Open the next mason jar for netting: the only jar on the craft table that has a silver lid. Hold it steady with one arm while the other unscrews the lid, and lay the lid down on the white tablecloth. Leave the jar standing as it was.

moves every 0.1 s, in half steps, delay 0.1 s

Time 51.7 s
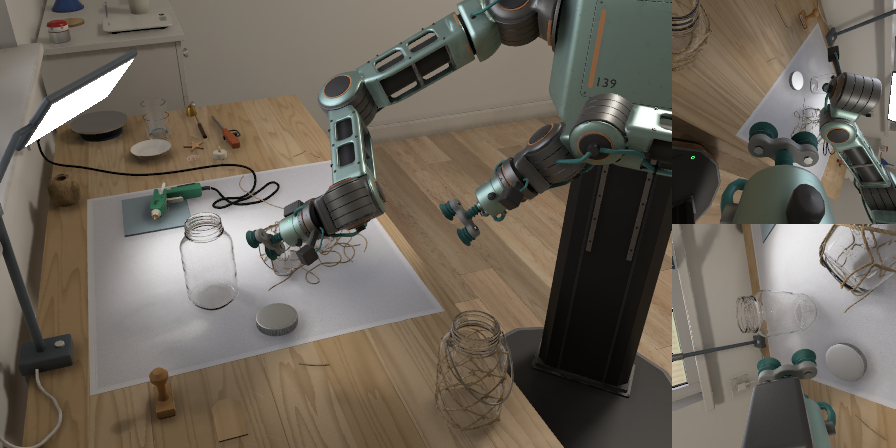C532 R466658490422560520563569536040e507624558 L548641471431571513447438558040e651600432

R504486500507486475500
R502492499506492487500
hold
hold
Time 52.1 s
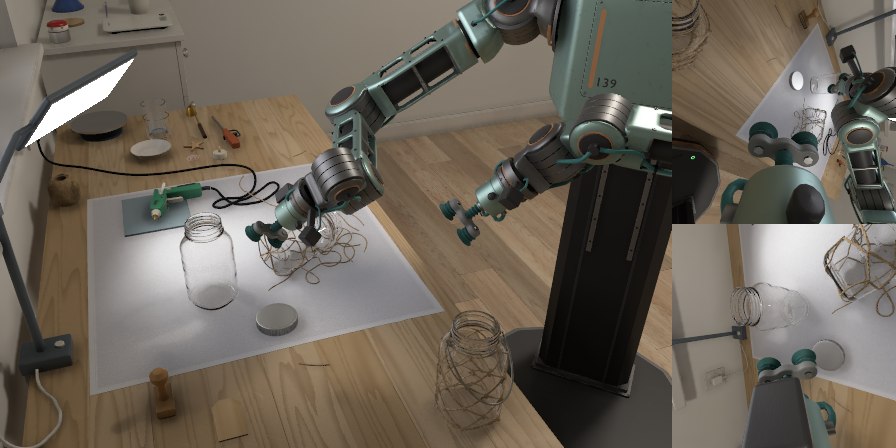C532 R467655490431570517569557545040e509628558 L548641471431571513447438558040e651600432

hold
hold
hold
R502498499
R504498499
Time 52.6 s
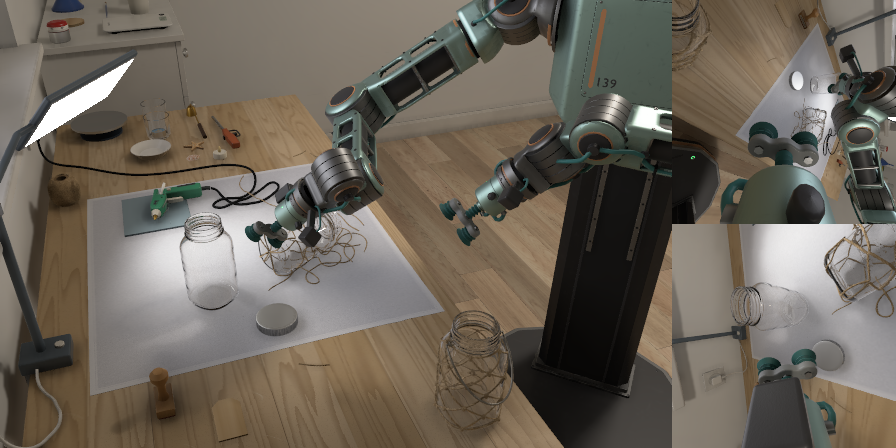C532 R467655490431570517569557545040e509628558 L548641471431571513447438558040e651600432

hold
hold
hold
hold
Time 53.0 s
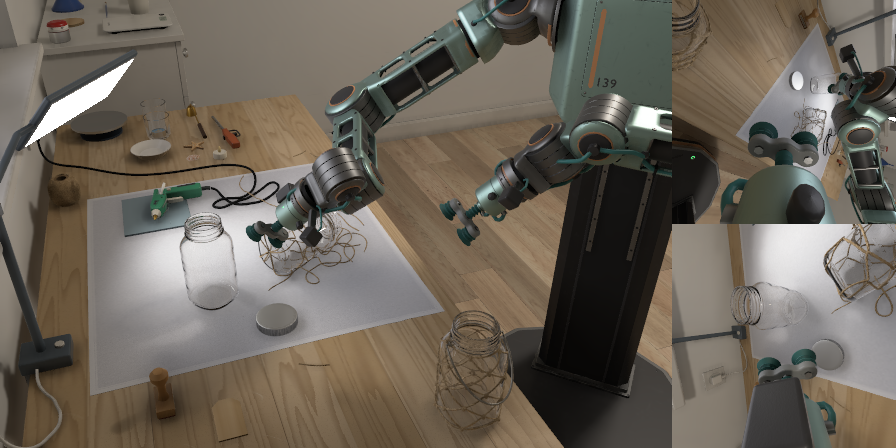C532 R467655489431570517569557545040e509627558 L548641471431571513447438558040e651600432

hold
hold
hold
hold
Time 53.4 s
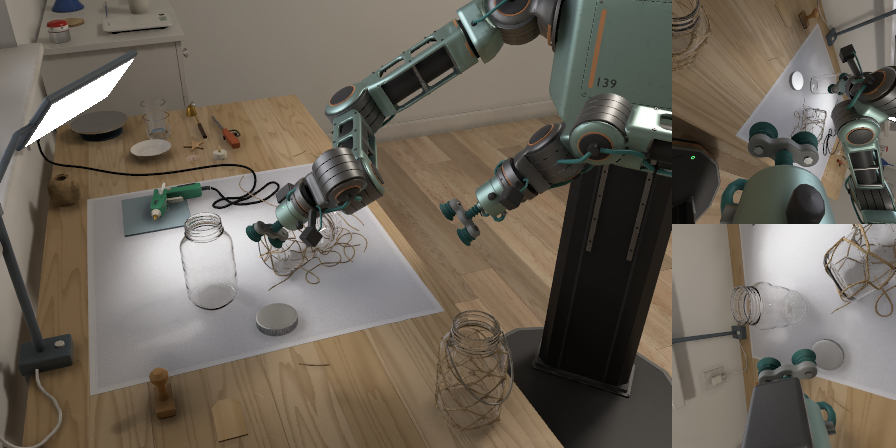C532 R467655489431570517569557545040e509627558 L548641471431571513447438558040e651600432

done
